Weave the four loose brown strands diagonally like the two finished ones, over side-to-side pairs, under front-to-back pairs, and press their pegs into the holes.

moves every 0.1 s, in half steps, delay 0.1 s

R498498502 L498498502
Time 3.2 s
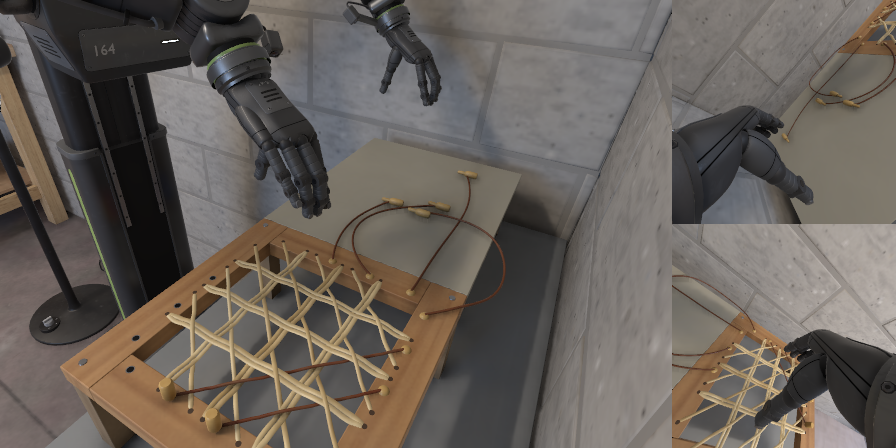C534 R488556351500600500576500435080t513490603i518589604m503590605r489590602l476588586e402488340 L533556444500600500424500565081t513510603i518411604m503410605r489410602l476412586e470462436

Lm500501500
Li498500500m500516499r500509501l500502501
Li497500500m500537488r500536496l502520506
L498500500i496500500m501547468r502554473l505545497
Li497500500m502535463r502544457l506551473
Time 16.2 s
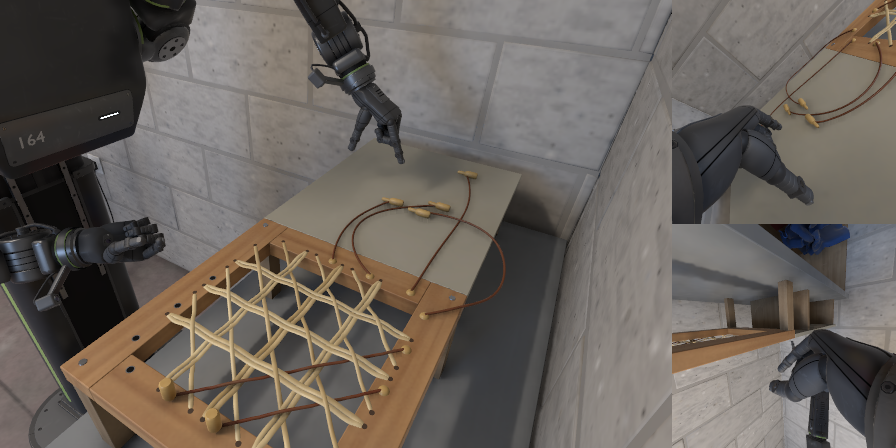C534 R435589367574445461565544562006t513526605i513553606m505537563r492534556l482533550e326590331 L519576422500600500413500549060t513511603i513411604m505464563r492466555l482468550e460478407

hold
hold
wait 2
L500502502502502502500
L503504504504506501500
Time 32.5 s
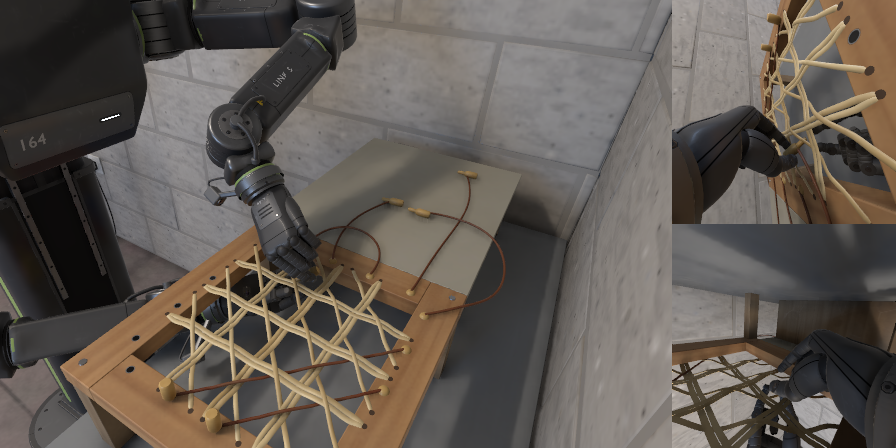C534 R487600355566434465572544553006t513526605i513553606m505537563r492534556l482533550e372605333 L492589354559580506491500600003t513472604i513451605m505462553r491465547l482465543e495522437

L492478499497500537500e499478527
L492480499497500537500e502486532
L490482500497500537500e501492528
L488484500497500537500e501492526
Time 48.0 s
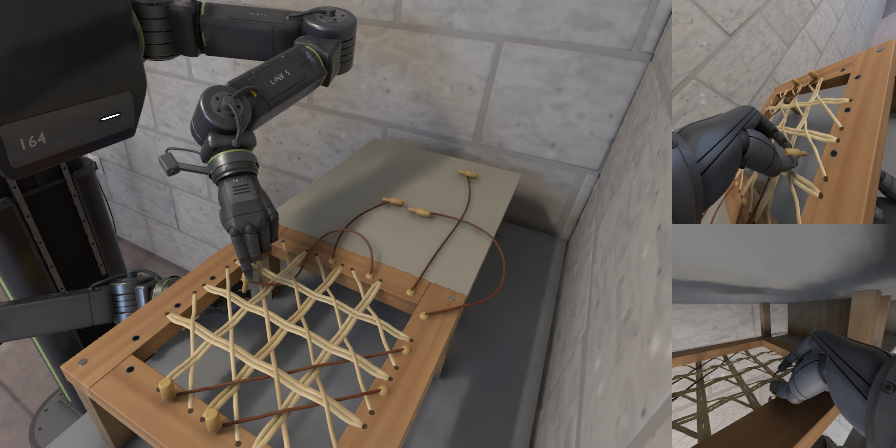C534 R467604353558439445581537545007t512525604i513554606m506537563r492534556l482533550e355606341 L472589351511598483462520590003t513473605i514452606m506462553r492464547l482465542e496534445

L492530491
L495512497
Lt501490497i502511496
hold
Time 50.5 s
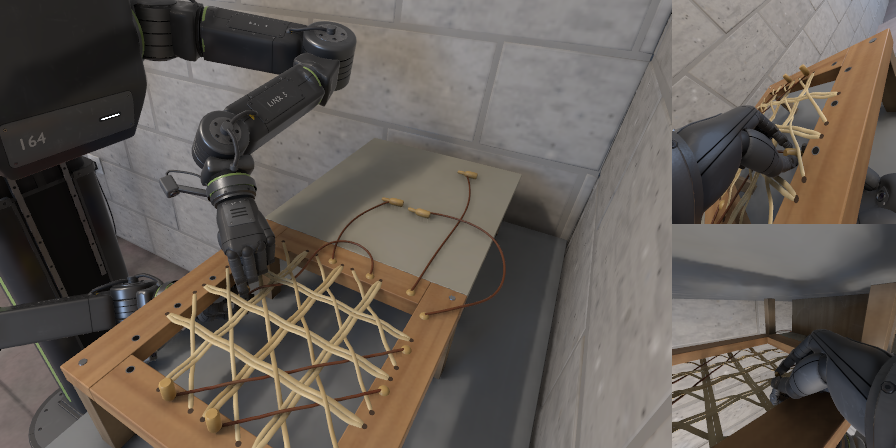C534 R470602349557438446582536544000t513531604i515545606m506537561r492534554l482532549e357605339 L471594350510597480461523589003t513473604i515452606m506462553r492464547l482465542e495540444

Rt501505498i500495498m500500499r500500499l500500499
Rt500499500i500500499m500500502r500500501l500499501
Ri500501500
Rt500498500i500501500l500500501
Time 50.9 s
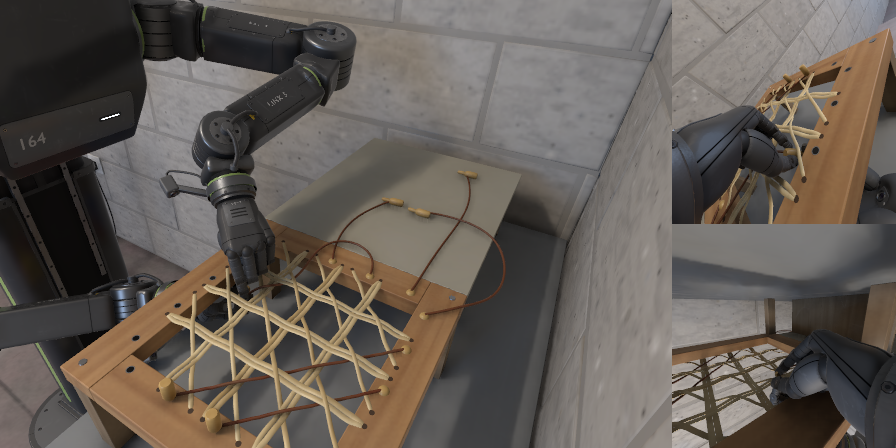C534 R469602349557438446582536544000t512530604i514546606m506537559r492534553l482533548e357605339 L471594350510597480461523589003t512473604i515452606m506462553r492464547l482465542e495540444

Rt500498500i500502500
Rt500497500i500502500
Rt500496500i499506500r500500501l500500501
Rt500498500m500500501
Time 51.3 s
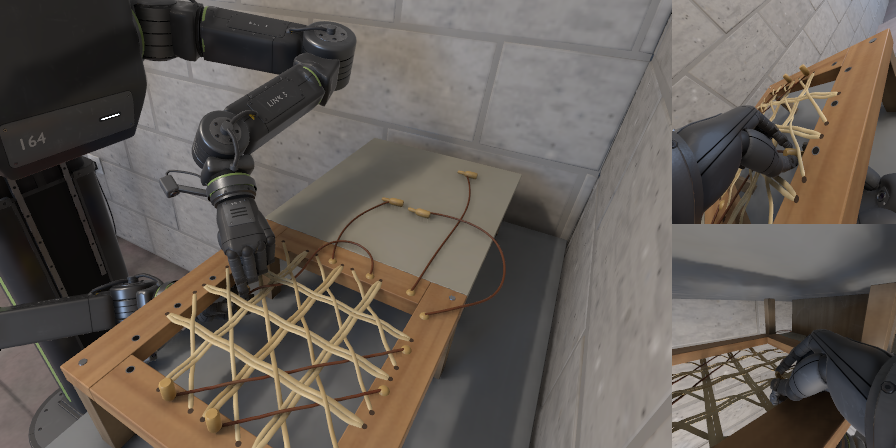C534 R469602349557438446582536544002t512528604i514548606m506537561r492534554l482533549e357605339 L471594350510597480461523589003t512473604i515452606m506462553r492464547l482465542e495540444

Rr500500501
Rr500500501
hold
Ri499500499
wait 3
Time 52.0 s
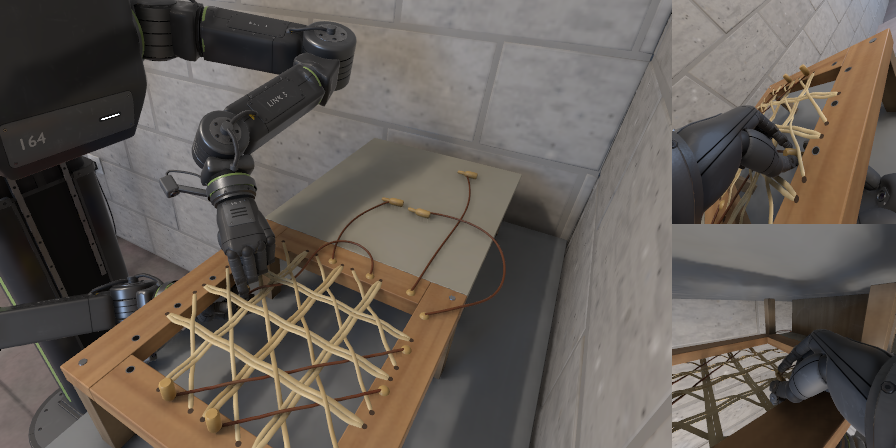C534 R469602349557438446582536544006t512526604i513553605m506537562r492534555l482533550e357605339 L471594350510597480461523589003t512473604i515452606m506462553r492464547l482465542e495540444

hold
R498498500502500498500
R498498500501500496500t500503500i500499500
Rt500505500i500497500
hold
Rt500505500i500497500
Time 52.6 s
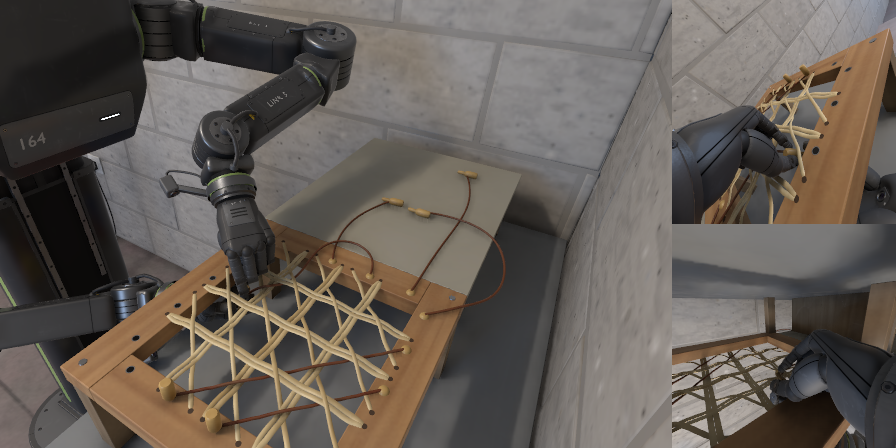C534 R469602349556437446582535545004t512528604i513552605m506537562r492534555l482533550e357605338 L471594350510597480461523589003t512473604i515452606m506462553r492464547l482465542e495540444

Rt500505500i500496500
hold
Rt500501500i500498500
Rt501505498i501496498r500500499
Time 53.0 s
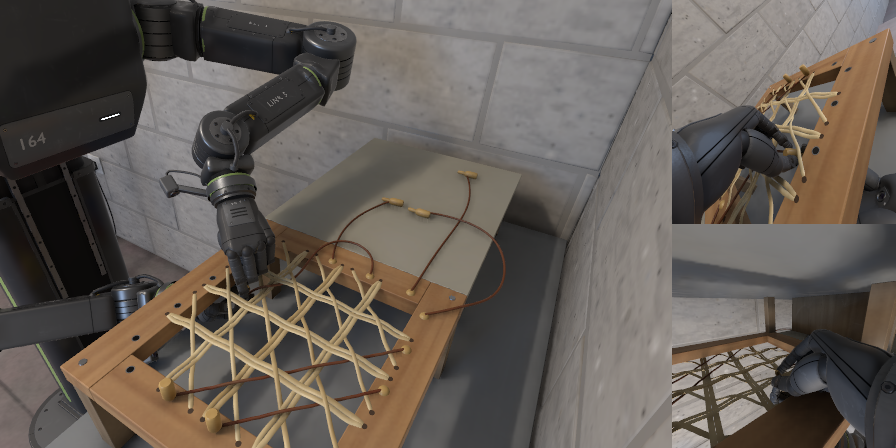C534 R469602349556437446583535545000t512532605i513549606m506537562r492534555l482533550e357605338 L471594350510597480461523589003t512473604i515452606m506462553r492464547l482465542e495540444

Rt501509497i501492497m500500497r500500497l500501498
Rt501509496l501500498
Rt501509497l501501498
Ri501492497m500500497r500500498l501501498
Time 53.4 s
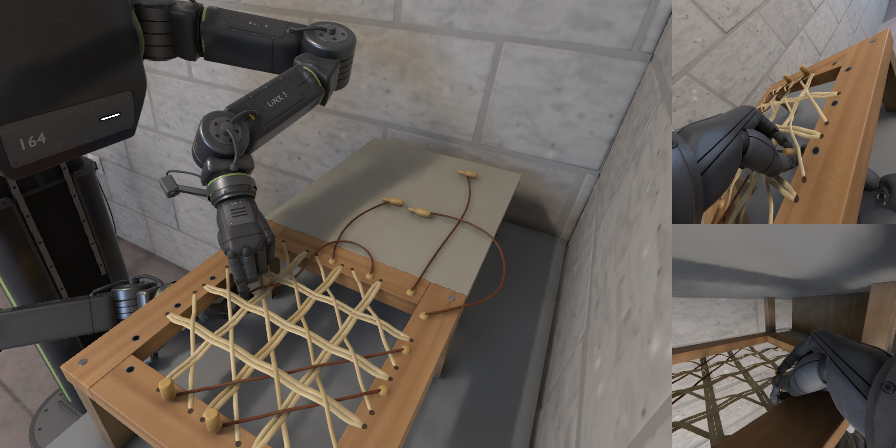C534 R469602349556437446583535545000t513533604i513548605m506537560r492534553l482533548e357605338 L471594350510597480461523589003t512473604i515452606m506462553r492464547l482465542e495540444

Rr500500498l500500498
Rm500500497r500500498l500500498
hold
Rm500500498r500500498l500500498
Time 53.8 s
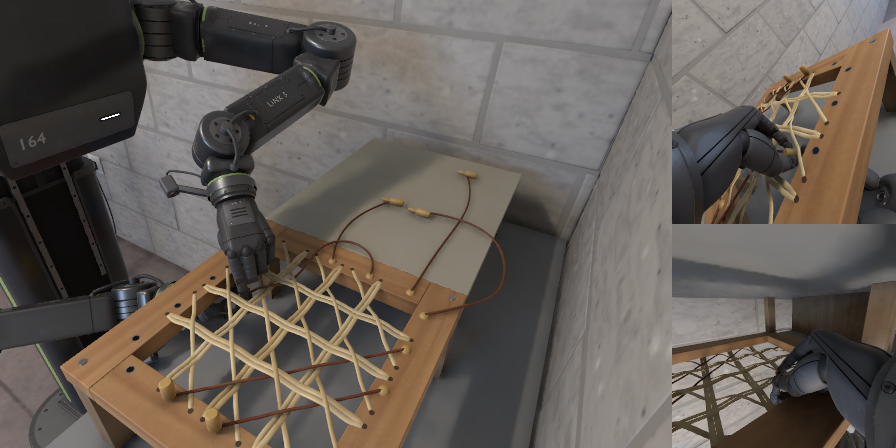C534 R469602349556437446583535545000t512533604i513548605m506537556r492534551l482534545e357605338 L471594350510597480461523589003t512473604i515452606m506462553r492464547l482465542e495540444

hold
Rm500500498r500501498l500501498
hold
Lt501491498i501510497r500500501l500500501
Rm500501499r499501499 Lt501495499i500504498m500501504r500502502
Lt500500499i499497499m500500505r500502505l501502504
Lt500501500i498495500m500502507r500502507l501502504
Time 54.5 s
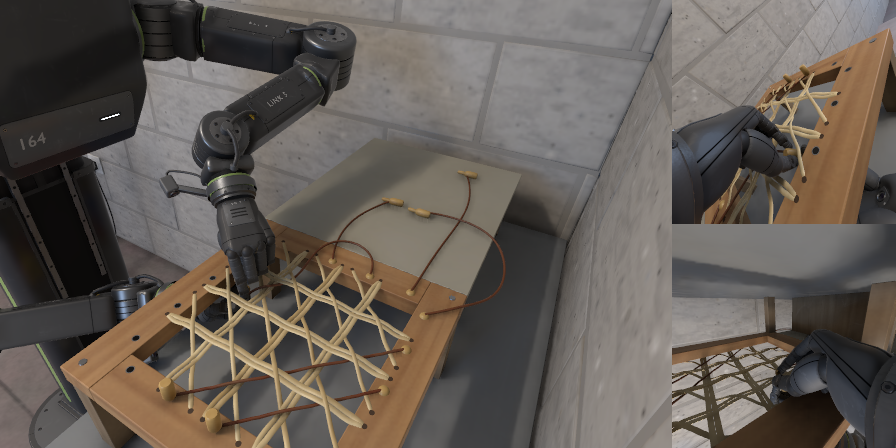C534 R469602349556437446583535545000t512533604i513548605m506538553r492535548l482535543e357605338 L471594350510597480461523589003t512473605i514452606m506463555r492465548l481465543e495540444

Li498496500m499500506l500501503
Li499497500
L499490504t501502500i500497500l500500501
L499474508t500502500m500500501r500500501l501501503
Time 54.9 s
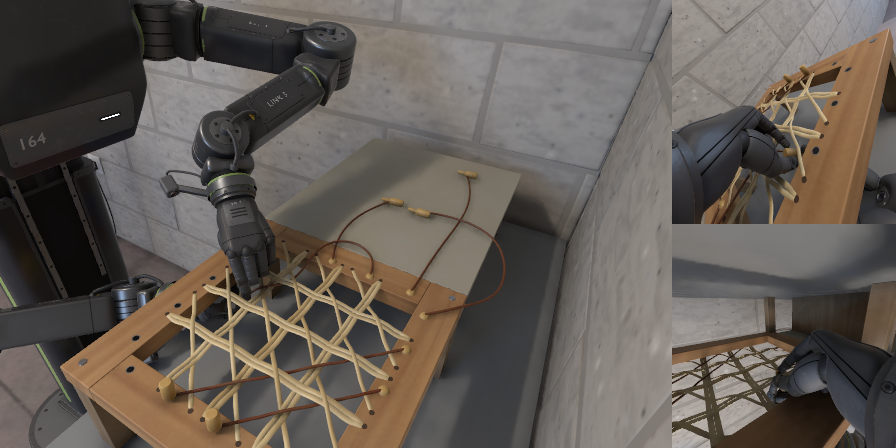C534 R469602349556437446583535545000t512533604i513548605m506538553r491535548l482535543e357605338 L471594350510597480461523589007t512474605i513447606m505463562r492467554l482466547e495540444

R498500498 L500460512t500502500
R495500495 L501450514
R488498480500498500500 L491458498500500498500l500500501
R476498460 L478472467e501484459
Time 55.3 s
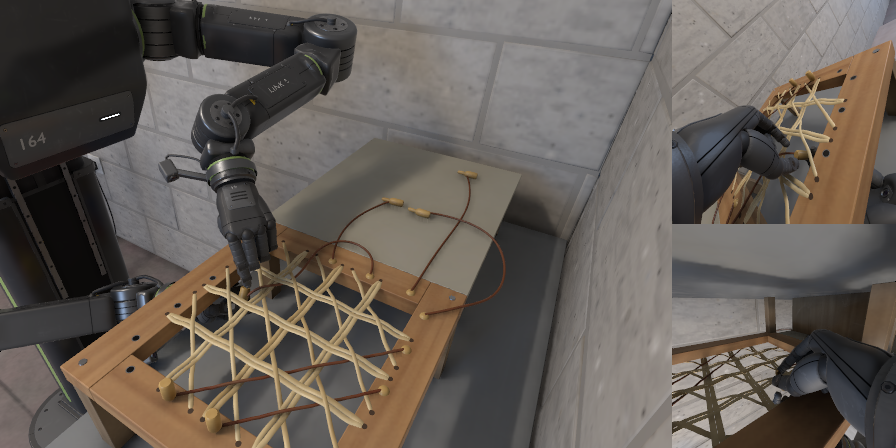C534 R469602349556437446583535545000t512533604i513548605m506538553r491535548l482535543e357605338 L472588352510597480461523589009t513476605i513445606m505463563r492467555l482467550e496537446

R469498443500496500500 L462488438499500496500e495496420
R463498432 L453496421499500496500e490502402
R467496441498496498500 L457506431e486512413
R476498460 L472518456e488520443
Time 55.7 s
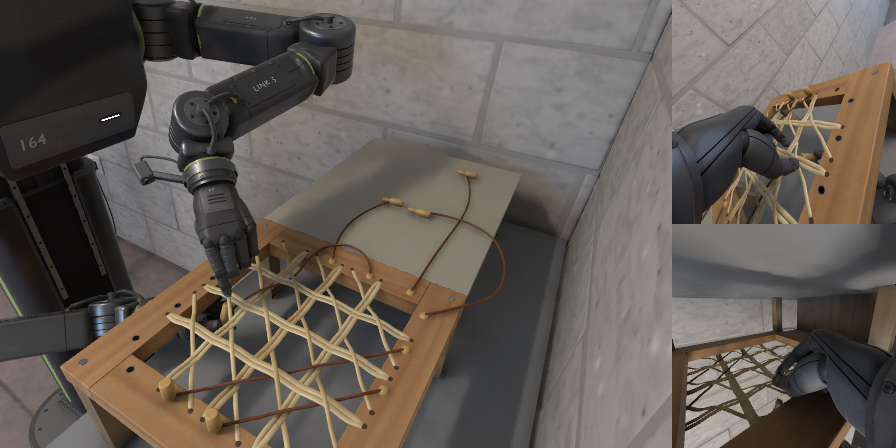C534 R465602339557437447582535546000t512533604i513548605m506538553r491535548l482535543e353603331 L466586342512597479462524589009t513476605i513445606m505463563r492467555l482467550e495535436

L487524482e493518475
R495498495
hold
L498502502
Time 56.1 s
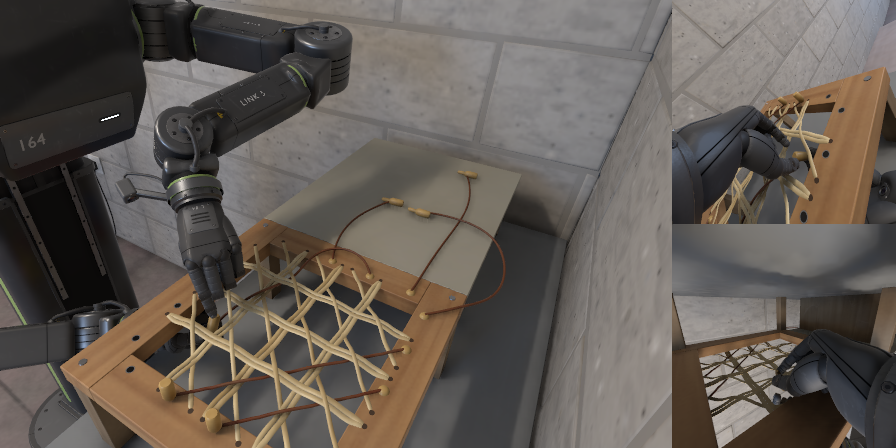C534 R462601336557437448581535547000t512533604i513548605m506538553r491535548l482535543e350600326 L464589338512597479462524589010t513476605i513445606m505463563r492467555l482467550e494538429

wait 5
L500500502
hold
hold
hold
L500510500
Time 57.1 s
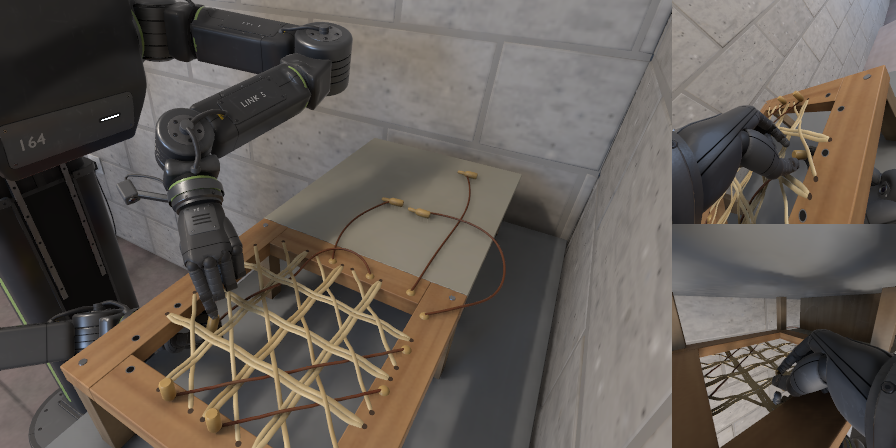C534 R462601336557437448581535547000t512533604i513548605m506538553r491535548l482535543e350600326 L464589338512597479462524589010t513476605i513445606m505463563r492467555l482467550e494538429

L499520496
L499526494
L497524494498500498500
hold
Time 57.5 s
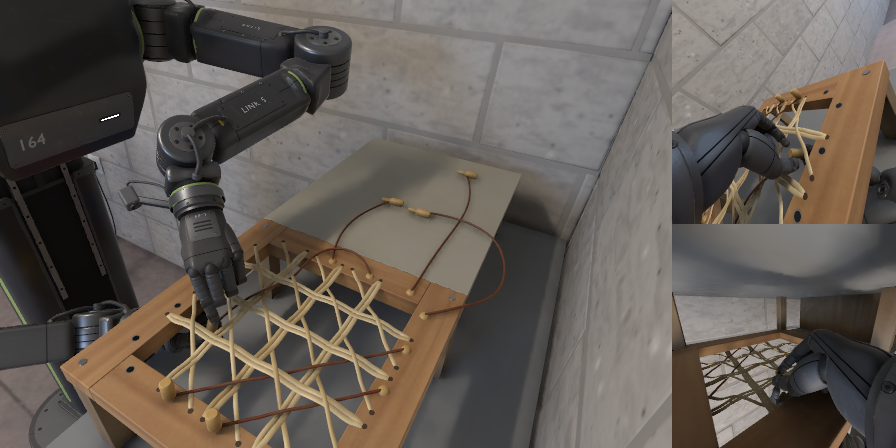C534 R462601336557437448581535547000t512533604i513548605m506538553r491535548l482535543e350600326 L464592338512597479462524589010t513476605i513445606m505463563r492467555l482467550e494540428

hold
hold
Lt500497500i500504500
L500500500t500494500i500507500
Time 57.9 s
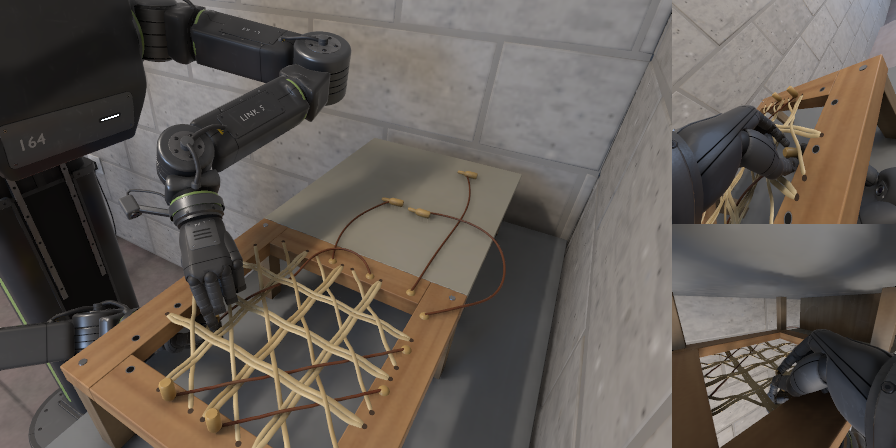C534 R462601336557437448581535547000t512533604i513548605m506538553r491535548l482535543e350600326 L464594337513597478462525589010t513476605i513445606m505463563r492467555l482467550e493542428

hold
Lt500495500i501507500
L498500502t500497499i501505498
Lt501493497i502509496m500500498r500499499l500500499
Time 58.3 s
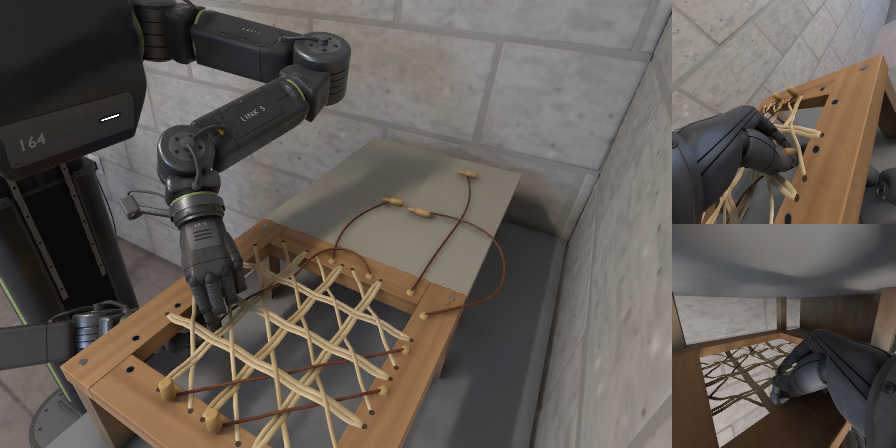C534 R462601336557437448581535547000t513533604i513548605m506538553r491535548l482535543e350600326 L464594337513597478462525589003t512473605i513450607m505463563r492467555l482467550e493542428

Lt501490496i502511495m500500497r500500497l500500498
Li501509497l501500498
Li501509497m500500497l501500498
Lr500500498l501500498
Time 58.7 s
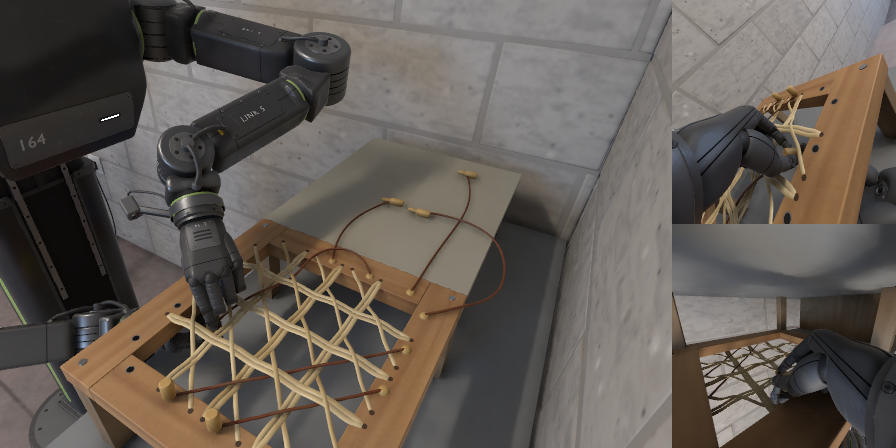C534 R462601336557437448581535547000t512533604i513548605m506538553r491535548l482535543e350600326 L464594337513597478462525589002t513472604i513451605m505463560r492467553l482467548e493542428

Li502510497m500500497r500500498l500500498
hold
Lm500500497r500500498l500500498
hold
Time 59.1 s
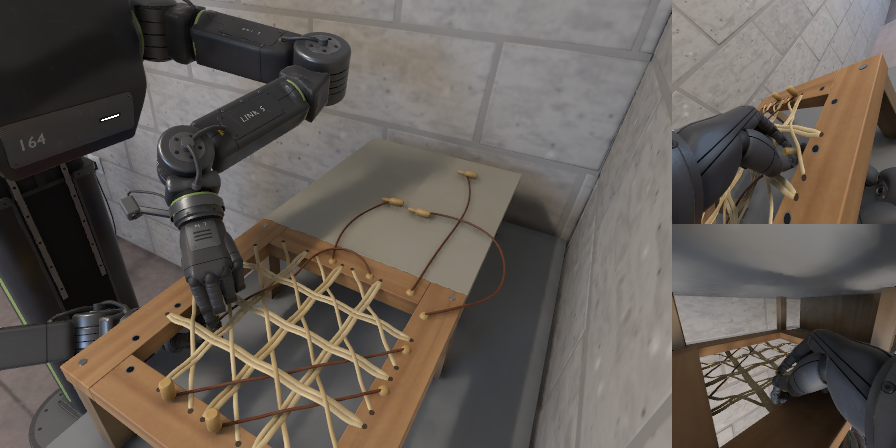C534 R462601336557437448581535547000t512533604i513548605m506538553r491535548l482535543e350600326 L464594337513597478462525589002t513472604i514451606m505463557r492467551l483467546e493542428

hold
Rt501504499i501496499 Lt501491498m500500498r500499498l500499499
Rt501500500i500499500
Rt500499500i500501500
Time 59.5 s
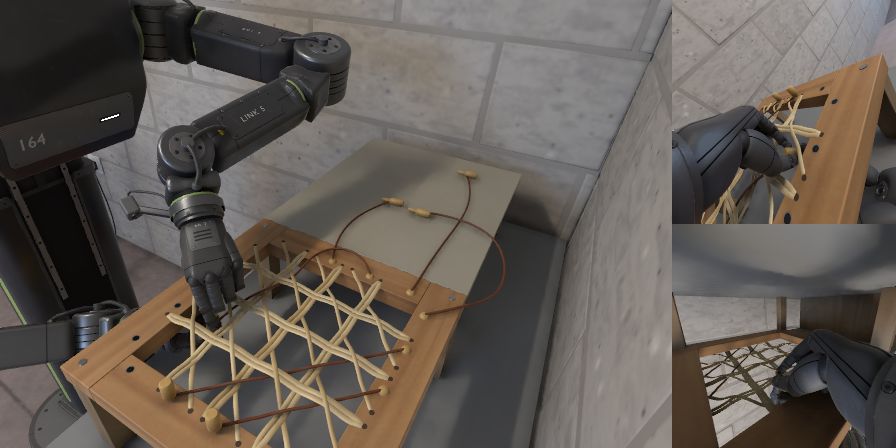C534 R462601336557437448581535547000t512533604i514548605m506538553r491535548l482535543e350600326 L464594337513597478462525589002t513472604i514451606m505463554r492466549l482467544e493542428

Rt500498500i500502500 Lm500499499r499499499l500499499
Rt500498500i500502500
Ri500502500
Rt500497500m500500502r500500501l500500501
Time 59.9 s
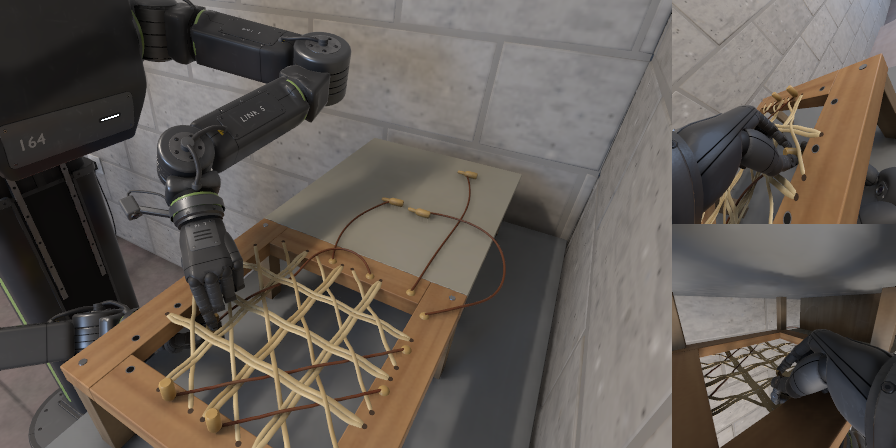C534 R462601336557437448581535547001t512530605i513550605m506538553r491535548l482535543e350600326 L464594337513597478462525589003t513472605i514451606m505462553r491465548l482465543e493542428

Rt500497500m500499505r500500503l501498502
R498504500501500504500t500496500i499502500m500499504r500499503l500499504 L501484504504506497500
R498512500502500512500m500498504r500499506l500499503 L503456508510518490500
R498518502503500516500m499499503r500499504 L504432511515530483500e509416506
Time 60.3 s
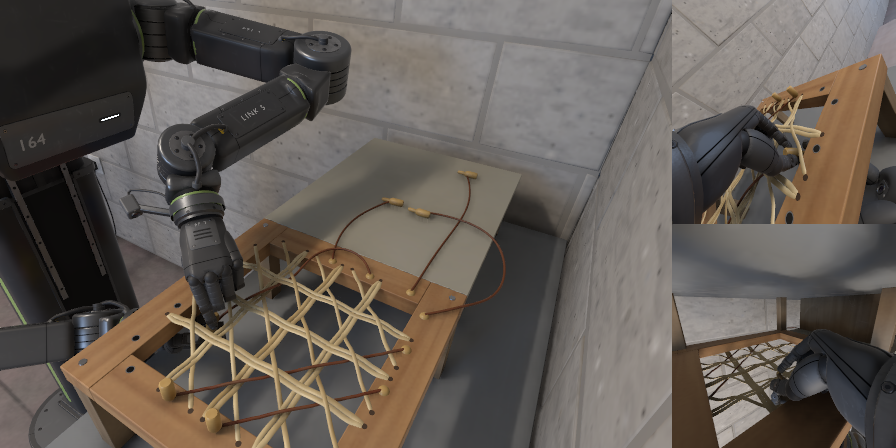C534 R462602335558437448581535547005t512527605i513552605m506537557r491534551l482533546e350600326 L464593337513597479464524590003t513472605i514451606m505462553r491465547l482465543e493541428

R498518502503500514500m499499503r500500504l500500501 L505416515518536478500e506394513
R498512502502500510500l500500501 L490426512520538478500
Rm500500502l501500501 L466450502520538478500t502490497r500499499
Rl501500501 L442474492519536480500
